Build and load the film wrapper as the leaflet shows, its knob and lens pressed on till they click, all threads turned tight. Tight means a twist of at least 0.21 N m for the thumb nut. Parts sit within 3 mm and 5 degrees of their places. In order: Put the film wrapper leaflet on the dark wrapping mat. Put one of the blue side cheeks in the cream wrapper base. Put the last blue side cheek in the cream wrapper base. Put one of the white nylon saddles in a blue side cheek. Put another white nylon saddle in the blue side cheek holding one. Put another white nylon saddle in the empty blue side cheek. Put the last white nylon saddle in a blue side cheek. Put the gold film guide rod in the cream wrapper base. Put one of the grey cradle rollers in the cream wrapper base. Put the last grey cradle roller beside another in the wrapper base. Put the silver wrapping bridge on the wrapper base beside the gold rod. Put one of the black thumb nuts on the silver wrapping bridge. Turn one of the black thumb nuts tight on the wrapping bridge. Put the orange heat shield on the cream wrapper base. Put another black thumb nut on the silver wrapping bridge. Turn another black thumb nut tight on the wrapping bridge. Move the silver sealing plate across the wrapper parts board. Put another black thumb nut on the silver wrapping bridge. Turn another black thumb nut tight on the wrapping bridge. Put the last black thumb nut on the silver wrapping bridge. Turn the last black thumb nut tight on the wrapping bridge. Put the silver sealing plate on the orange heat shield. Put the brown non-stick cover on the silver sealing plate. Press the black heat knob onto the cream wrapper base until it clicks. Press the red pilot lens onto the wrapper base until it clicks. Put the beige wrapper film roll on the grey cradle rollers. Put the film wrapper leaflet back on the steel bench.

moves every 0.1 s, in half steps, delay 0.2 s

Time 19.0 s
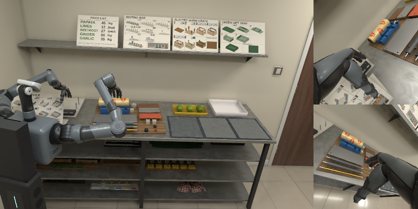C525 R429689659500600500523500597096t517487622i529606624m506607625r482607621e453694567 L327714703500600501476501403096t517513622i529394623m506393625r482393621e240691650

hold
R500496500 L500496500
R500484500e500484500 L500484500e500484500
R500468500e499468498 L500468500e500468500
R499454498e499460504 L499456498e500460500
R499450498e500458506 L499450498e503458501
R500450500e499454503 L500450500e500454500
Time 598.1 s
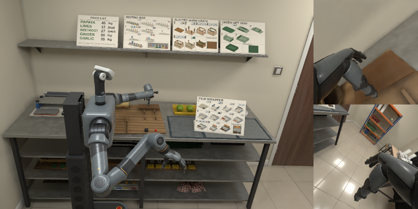C525 R535730531500600500600500506096t516490623i529603624m506604625r482604621e444723481 L492761809500600503508503400096t517512622i529394623m506394624r482393621e427718721

hold
hold
hold
hold
hold
hold
hold
hold
hold
hold
hold
hold
hold
hold
hold
hold
hold
hold
hold
hold
hold
hold
hold
hold
hold
hold
hold
hold
hold
hold
hold
hold
hold
hold
hold
hold
hold
hold
L498500501
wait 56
L501514497
L504530495499500498500
L504540495
L503540498
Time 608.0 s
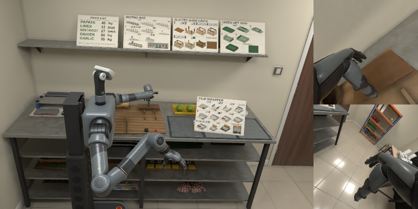C525 R535730531500600500600500506096t516490623i529603624m506604625r482604621e444723481 L492764809500600502508502400096t517512622i529394623m506394624r482393621e427718721

L502536499
L500528500
hold
L500504500
hold
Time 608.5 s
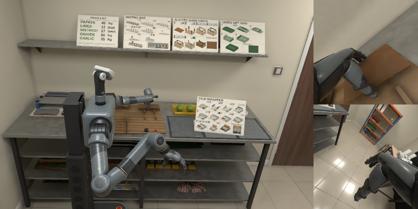C525 R535730531500600500600500506096t516490623i529603624m506604625r482604621e444723481 L492773809500600502508502400096t517512622i529394623m506394624r482393621e429721719

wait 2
Lt500489502i499509501m500505500r500504500
Lt500488502i499510501m500506500
Lt500494501i499507501m500506500r500504500
Lt500493502i499506502m500502501r500505500
Lt501479503i499513503m500506501r500502500
Lt501465502i498521503m500509501r500503501
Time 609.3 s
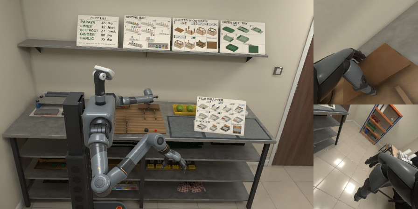C525 R535730531500600500600500506096t516490623i529603624m506604625r482604621e444723481 L492773809500600502508502400093t517508623i529398623m506397624r482397621e429722719

Lt502457500i498524502m500511500r500504501
Lr500505501
hold
Lm500512501
Li498525503
hold
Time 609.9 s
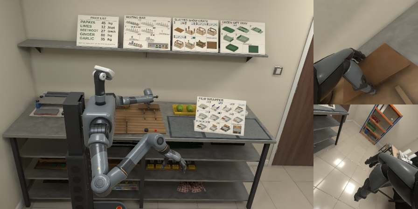C525 R535730531500600500600500506096t516490623i529603624m506604625r482604621e444723481 L492773809500600502508502400092t516506623i529398624m506397624r482397621e429722719

L498500501
L498488501
L500470500
L502442499
L502420499500502500500
L495406496500504500500e477464516
L486400492500508500500t504460500r500506501
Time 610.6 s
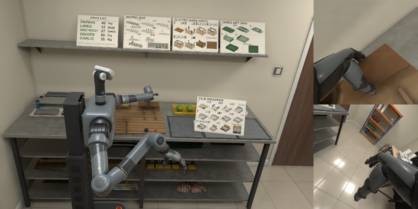C525 R535730531500600500600500506096t516490623i529603624m506604625r482604621e444723481 L492764809500600502508502400092t516506623i529398624m506397624r482397621e427720720

L466416483500520500500
L448440471502530499500
L436466466502536499500
L433484465500538500500
L433496465500538500500
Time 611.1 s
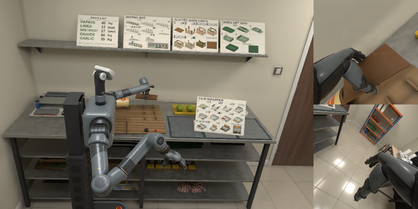C525 R535730531500600500600500506096t516490623i529603624m506604625r482604621e444723481 L484743804502600504490504401092t517506623i529398624m506397625r482397621e413714722

L434500467502538499500
L433500465502538499500
L433500465500536500500
L431500466500536500500e433502458
L431500466502538499500e434500455
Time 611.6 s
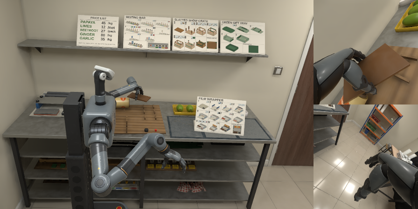C525 R535730531500600500600500506096t516490623i529603624m506604625r482604621e444723481 L466742795503600505456506410092t517506623i529398624m506397625r482397621e390719713

L433500465501538497500e441500456
L433500465501536497500
L433500465501536497500
L431500466499538498500
L431500466499538498500e479512464
